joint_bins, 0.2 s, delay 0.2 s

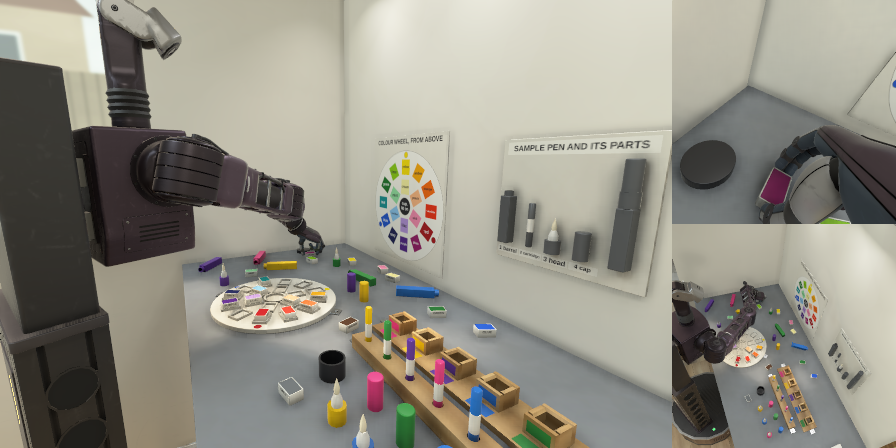R joints 74 -14 -95 40 39 -64 108, 634 147 21, 17 28 -95, 86 -51 0, 35, tips 13 16 105, 20 63 105, 6 64 105, -9 34 55, -18 33 50. Torso joints 620. Base. Camera -186 -688 349, 74 64 -19, 65 -76 -1

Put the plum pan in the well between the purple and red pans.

128 128 128 129 128 128 128 58 129 134 127 127 126 127 128 129 127 128 128 127 129 128 126 128 128 128 128
